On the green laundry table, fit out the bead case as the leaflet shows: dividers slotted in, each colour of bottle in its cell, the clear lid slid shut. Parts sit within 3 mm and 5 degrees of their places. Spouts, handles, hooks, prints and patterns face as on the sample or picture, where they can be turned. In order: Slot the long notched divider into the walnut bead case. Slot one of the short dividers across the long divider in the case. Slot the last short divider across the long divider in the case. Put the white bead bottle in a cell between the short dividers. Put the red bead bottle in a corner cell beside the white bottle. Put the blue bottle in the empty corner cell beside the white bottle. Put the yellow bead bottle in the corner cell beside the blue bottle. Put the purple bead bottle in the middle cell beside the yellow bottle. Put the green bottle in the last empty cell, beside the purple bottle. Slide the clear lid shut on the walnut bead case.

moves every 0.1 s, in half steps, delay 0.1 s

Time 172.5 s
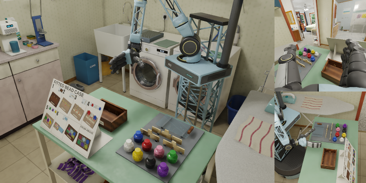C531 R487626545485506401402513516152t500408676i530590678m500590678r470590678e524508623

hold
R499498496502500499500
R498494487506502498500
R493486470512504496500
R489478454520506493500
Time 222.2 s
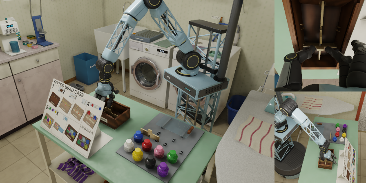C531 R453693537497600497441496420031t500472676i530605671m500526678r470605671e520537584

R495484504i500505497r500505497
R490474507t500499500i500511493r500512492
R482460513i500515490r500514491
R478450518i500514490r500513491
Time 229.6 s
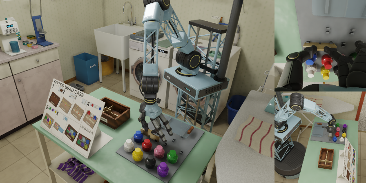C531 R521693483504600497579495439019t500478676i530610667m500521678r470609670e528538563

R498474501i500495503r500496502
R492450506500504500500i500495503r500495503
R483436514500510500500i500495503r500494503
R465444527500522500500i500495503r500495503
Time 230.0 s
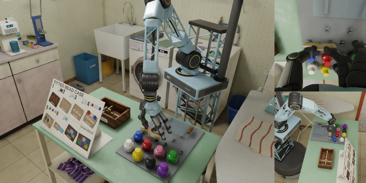C531 R520685484504600497578495438019t500478676i530604671m500520678r470604672e532534569

R450466541500532500500i500495503r500496502e510480542
R441480545500538500500i500495503r500496502
R442482547500538500500
R444482545502538499500i500496503r500497501
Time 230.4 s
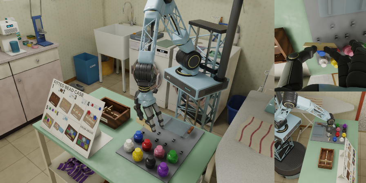C531 R509678492503600496562495422019t500478676i530598674m500520678r470599675e534530577

R443484544502538499500
R443484544500538500500r500498501
R446484544500538500500r500497501
R446484544500538500500
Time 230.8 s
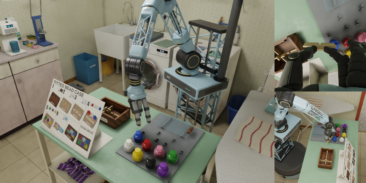C531 R498675502502600495538495408019t500478676i530595677m500520678r470597676e536528582

R444484543500538500500
R446482544501536502500
R446484544501536502500
R444484545500538500500
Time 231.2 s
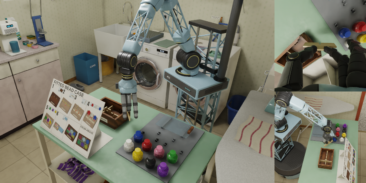C531 R487671511501600495512495401019t500478676i530595677m500520678r470594677e538526586

R444484545500538500500
R442486547500538500500
R443492544500538500500
R446502541500534500500
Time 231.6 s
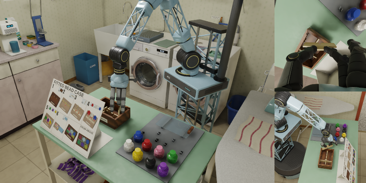C531 R475668521500600495484495401019t500478676i530595677m500520678r470594677e537525589

R453512537500530500500
R472522525500520500500
R487524512
R497516502501502502500
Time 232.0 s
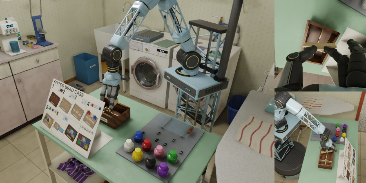C531 R467671527499600495466495406019t500478676i530595677m500520678r470594677e534527589

hold
R500500500
hold
hold
